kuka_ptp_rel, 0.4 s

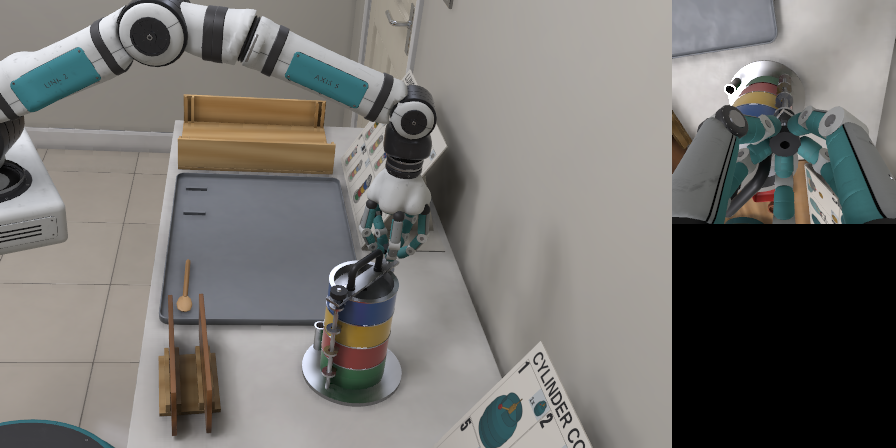R joints 32 50 59 -1 71 54, 644 -367 234, -2 -1 -100, 7 -100 1, 22, tips 0 -18 146, 18 -6 146, 11 16 146, -11 16 146, -17 -5 145. Torso joints 697. Base. Camera -69 -1286 997, 46 71 -53, 87 -49 9

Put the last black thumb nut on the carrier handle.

PTP_REL {A1 -0.04, A2 0.31, A3 0.36, A4 -0.01, A5 -0.67, A6 0.05}
GRIP(7.2)
